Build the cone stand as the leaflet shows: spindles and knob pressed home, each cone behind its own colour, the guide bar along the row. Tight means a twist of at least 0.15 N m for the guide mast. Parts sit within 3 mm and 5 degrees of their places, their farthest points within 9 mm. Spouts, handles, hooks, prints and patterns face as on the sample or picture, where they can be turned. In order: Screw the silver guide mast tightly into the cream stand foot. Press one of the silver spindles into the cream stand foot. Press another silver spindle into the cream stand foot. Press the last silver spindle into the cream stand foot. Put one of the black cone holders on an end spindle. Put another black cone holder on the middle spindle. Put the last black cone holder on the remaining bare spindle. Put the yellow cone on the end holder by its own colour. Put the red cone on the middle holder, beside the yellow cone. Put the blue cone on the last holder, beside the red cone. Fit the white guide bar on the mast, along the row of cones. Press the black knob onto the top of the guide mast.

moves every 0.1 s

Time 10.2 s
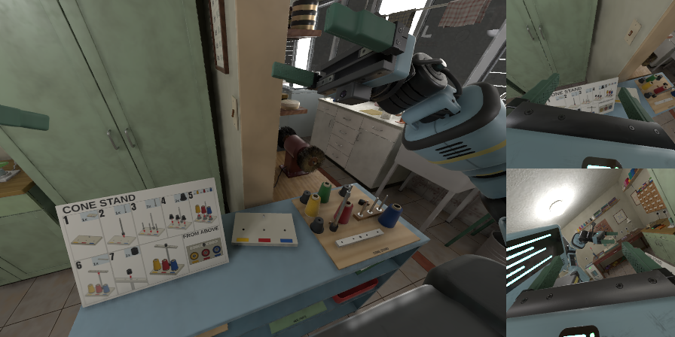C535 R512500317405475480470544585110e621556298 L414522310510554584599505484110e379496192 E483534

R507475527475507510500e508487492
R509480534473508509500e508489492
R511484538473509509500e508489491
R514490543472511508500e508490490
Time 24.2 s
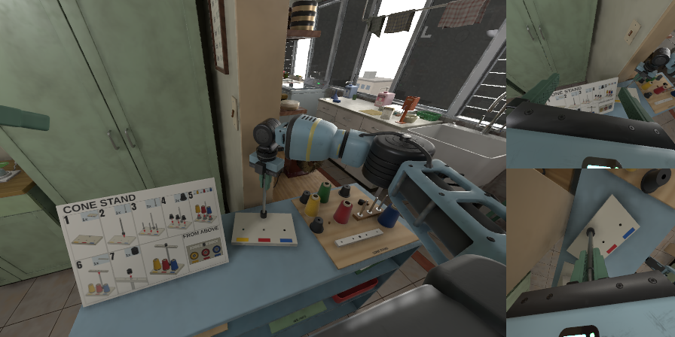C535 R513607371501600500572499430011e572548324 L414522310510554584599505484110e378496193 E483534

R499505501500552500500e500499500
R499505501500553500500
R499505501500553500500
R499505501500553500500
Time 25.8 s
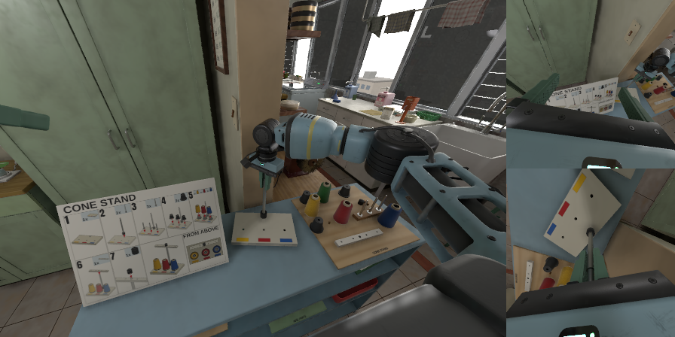C535 R512607371502600500430501571011e572544324 L414522310510553584599505484110e379496193 E483534

R500504501500553501500
R500504501500553501500e500498500
R499504501500549500500e499497500
R499504501500531501500e499499500
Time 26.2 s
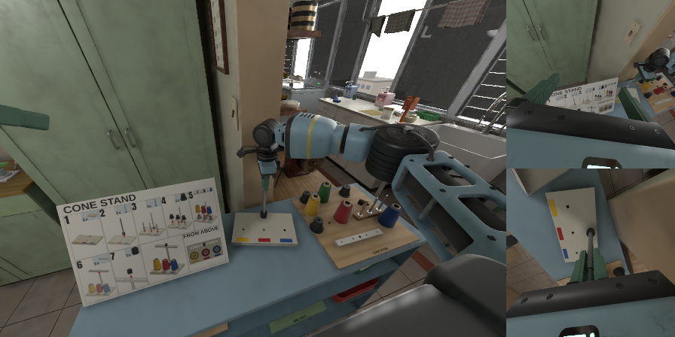C535 R513607371502600500499500600011e572543324 L414521310510553584599505484110e379496192 E483534

Re500501500
hold
hold
R500504501500500501511
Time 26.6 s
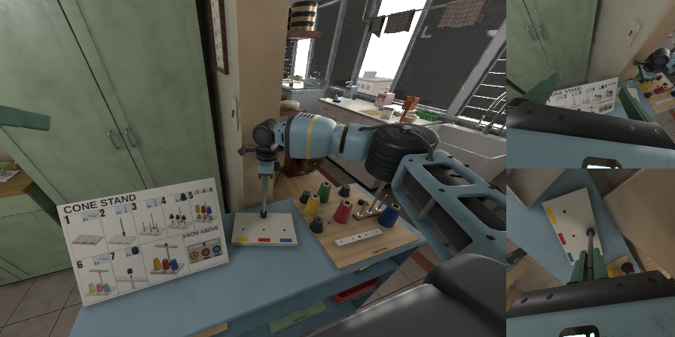C535 R512607371502600500509500600011e571543324 L414522310510553584599505484110e379496193 E483534

hold
hold
hold
R500500499500497500500
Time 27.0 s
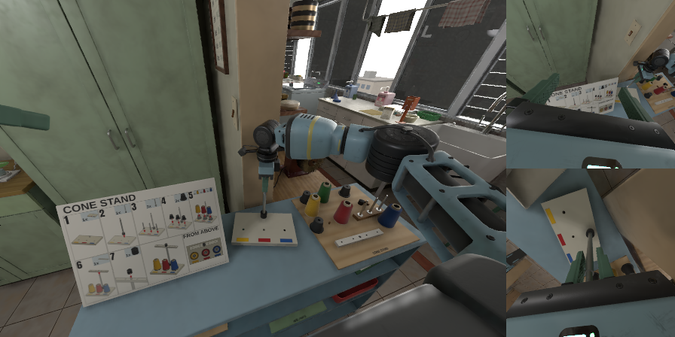C535 R512608371501600500509500600022e572544324 L414522310510553584599505484110e379496192 E483534

R500501500500479500500
R500501500500458500500
R500500500500449500500
R500500500500448500500e499500501
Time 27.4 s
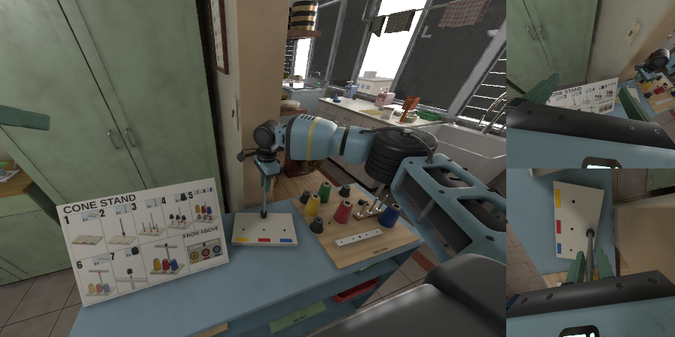C535 R512608371501600500458500591022e572545324 L414522310510553584599505484110e379496192 E483534

R500501500500448500500
R500500500500448500500
R500500500500448500500e500501500
R500501500500448500500
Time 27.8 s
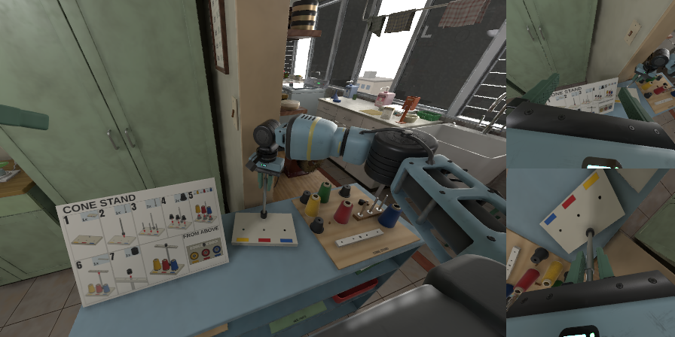C535 R513608371501600500406501534022e572545324 L414521310510553584599505484110e379496192 E483534

R500500500500448500500
R500500500500448500500e500501500
R500501500500448500500
R500500500500447500500
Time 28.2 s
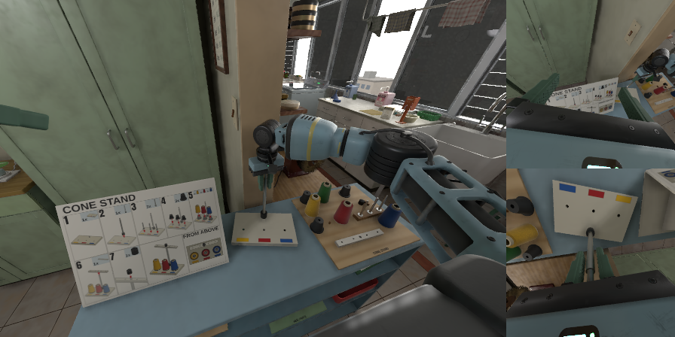C535 R512608371501600500410501457022e572546324 L414521310510553584599505484110e379496192 E483534

R500501500500447500500e500501500
R500500501500448500500
R500500500500448500500
R500500500500448500500e501501499
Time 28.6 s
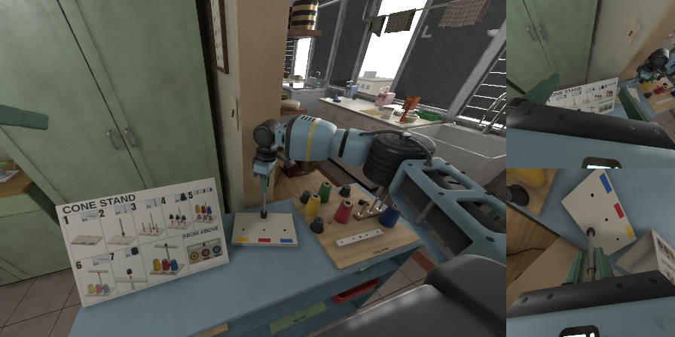C535 R513608371501600499458500409022e572547324 L414521310510554584599505484110e379496192 E483534

R500501500500448501500
R499500500500448501500
R500501499500448500500e500501500
R500500500501447500500
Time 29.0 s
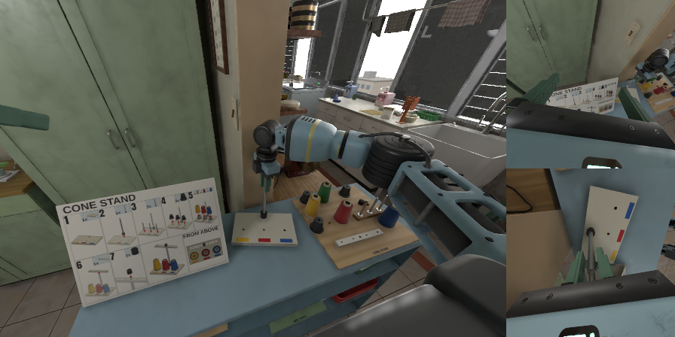C535 R512608371501600499535499406022e572548324 L414522310510554584599505484110e379496192 E483534

R500500500501447500500
R500501500500452500500e500500500
R500500500500470500500
hold
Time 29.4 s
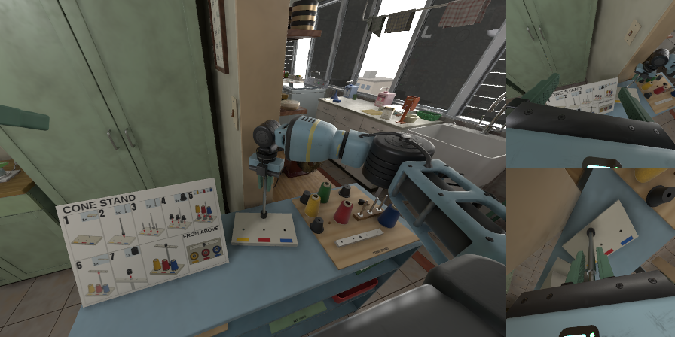C535 R512608371501600499589499454022e572548324 L414522310510554584599505484110e379496192 E483534

hold
R500500501500500500494
hold
R500500500500500500494
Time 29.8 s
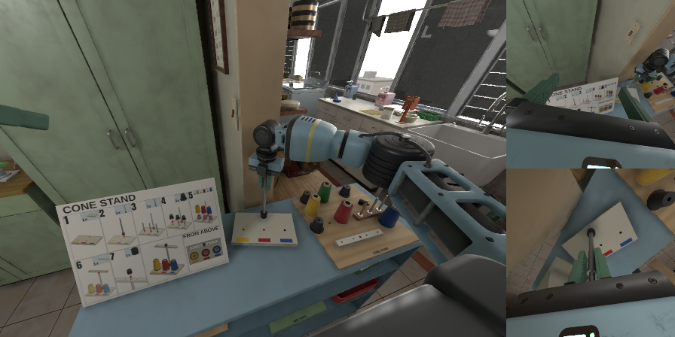C535 R512608371501600500590499457016e572548324 L414521310510554584599505484110e379496192 E483534

hold
R499500500500500500496
hold
R499500500500504500500
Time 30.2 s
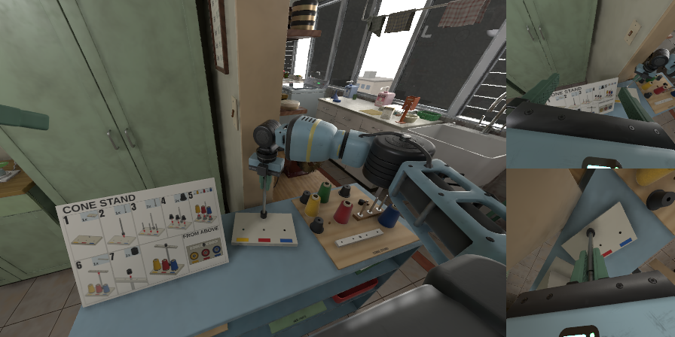C535 R513608371501600500590499457011e572548324 L414521310510554584599505484110e379496192 E483534

R499500500500522500500
R499500500500542500500
R499500500500551500500e500498500
R499500500500552500500
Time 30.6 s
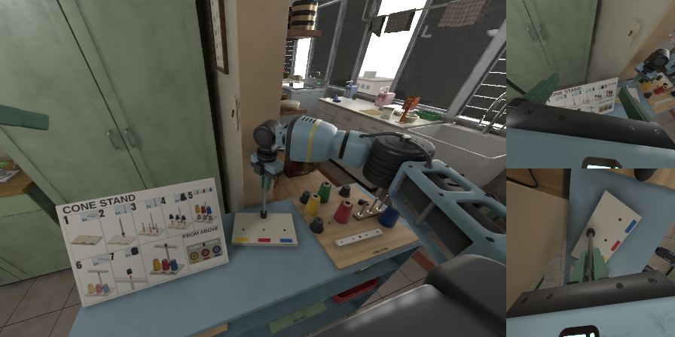C535 R513608371501600500565499424011e573548324 L414521310510554584599505484110e378496192 E483534

R498500500500553500500
R498500501500553500500e498497500
R498500501500553500500
R498500501500553500500
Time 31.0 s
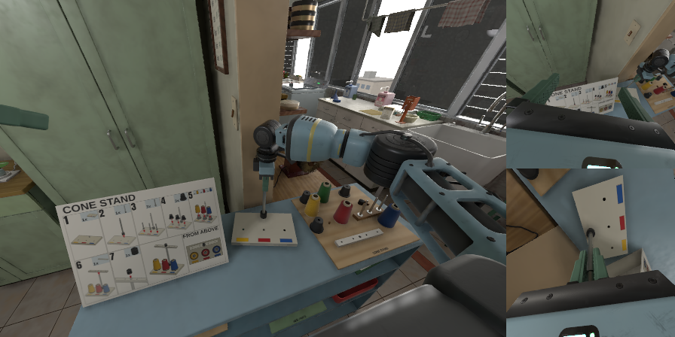C535 R513608371501600500492500400011e572547324 L414521310510553584599505484110e378496192 E483534

R498500501500553500500e498498500
R498500502500553500500
R498500502500553500500
R498500502500553500500e498497500
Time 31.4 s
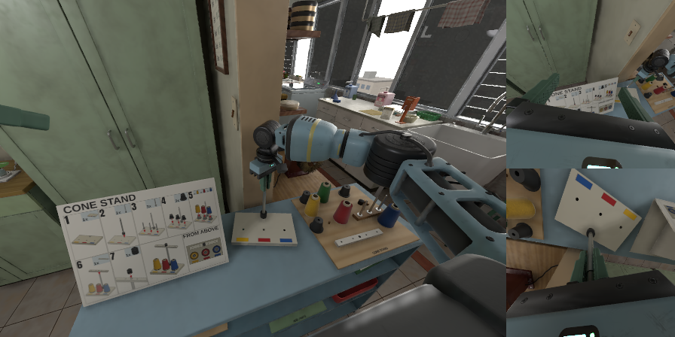C535 R513608371501600500423501436011e572547324 L414522310510553584599505484110e378496193 E483534

R498500502500553500500
R499500502500553500500
R499500502500553500500e498497500
R499500502500554500500
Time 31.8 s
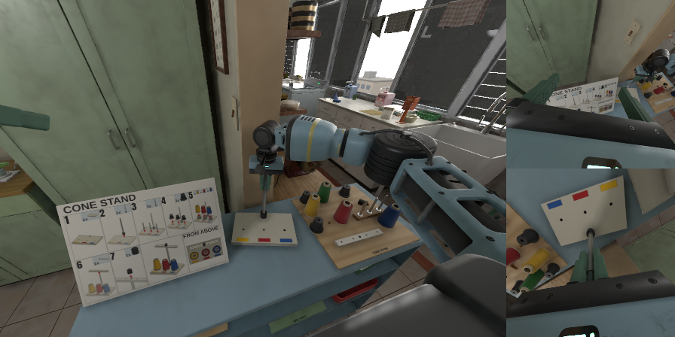C535 R512608371502600500402502519011e572546324 L414522310510553584599505484110e379496192 E483534

R499500502500554500500
R500500502500553501500e499497501
R500500502500553501500
R500500502500553500500
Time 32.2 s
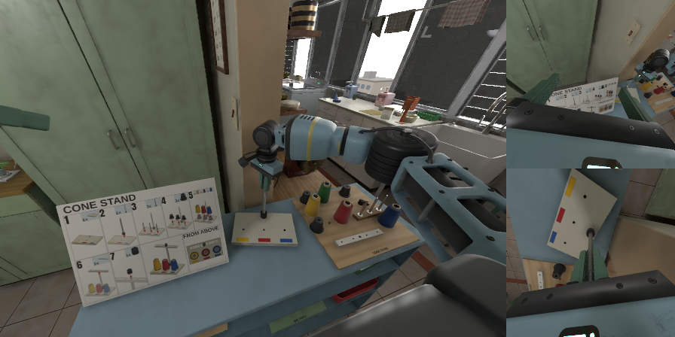C535 R512608371502600500445501584011e572545324 L414522310510554584599505484110e379496192 E483534

R500500502500553500500e499497500
R500499502500550501500
R500499501500531500500
R500499501500511500500
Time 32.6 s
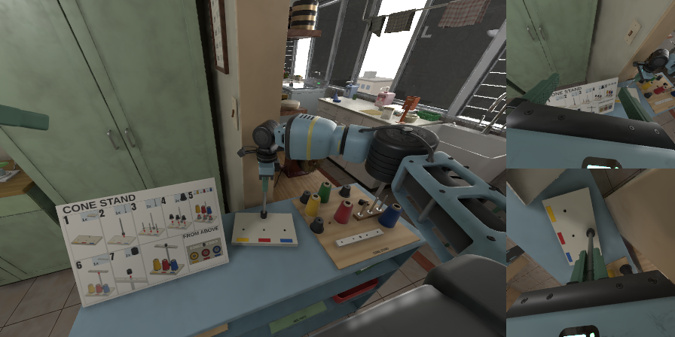C535 R512608371502600500507500600011e572544324 L414521310510554584599505484110e379496192 E483534

hold
R500499501500501501500
hold
R500499501500501500511
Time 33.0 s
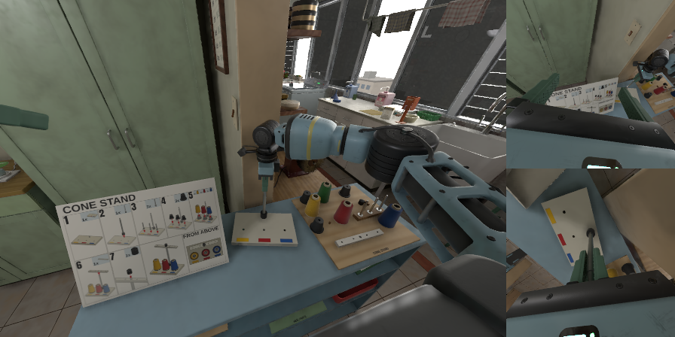C535 R512608371502600500509500600011e572544324 L414521310510553584599505484110e379496192 E483534

hold
R501499501500500501500
hold
R500501499500496500500
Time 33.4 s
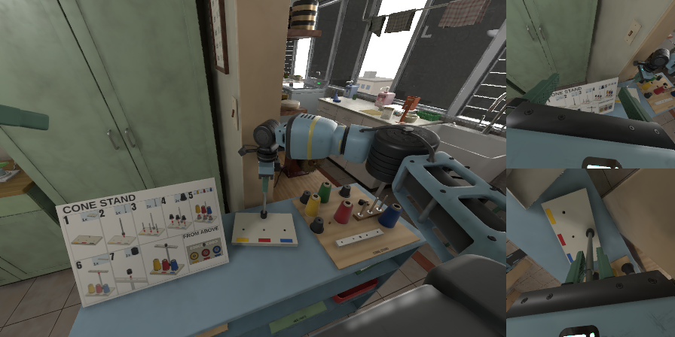C535 R513608371501600500509500600022e572544324 L414522310510554584599505484110e379496192 E483534

R500501500500478500500
R500500500500458500500e499500500
R500500500500450500500
R499499500500448500500
